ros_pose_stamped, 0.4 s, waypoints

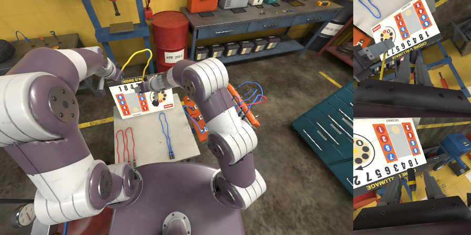R 537 196 1219, 43 65 -63, -60 72 34, 50. L 495 272 1324, 55 10 -83, 30 90 31, 15. Base. Head 0 57. Camera 13 2 1748, 54 0 -84, 0 -100 0
right_pose: {position: {x: 0.5373, y: 0.1959, z: 1.2187}, orientation: {x: -0.239, y: 0.870, z: 0.285, w: 0.323}}
right_gripper: {position: 0.0497}
left_pose: {position: {x: 0.4946, y: 0.2718, z: 1.3236}, orientation: {x: 0.192, y: 0.936, z: 0.108, w: 0.273}}
left_gripper: {position: 0.0145}
base: {forward: 0.0000, left: 0.0000, turn_left: 0.000}
head: {pan: 0.001, tilt: 0.999}

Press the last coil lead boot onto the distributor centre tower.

right_pose: {position: {x: 0.5372, y: 0.1958, z: 1.2187}, orientation: {x: -0.239, y: 0.870, z: 0.285, w: 0.323}}
right_gripper: {position: 0.0097}
left_pose: {position: {x: 0.4945, y: 0.2717, z: 1.3238}, orientation: {x: 0.193, y: 0.936, z: 0.108, w: 0.273}}
left_gripper: {position: 0.0000}
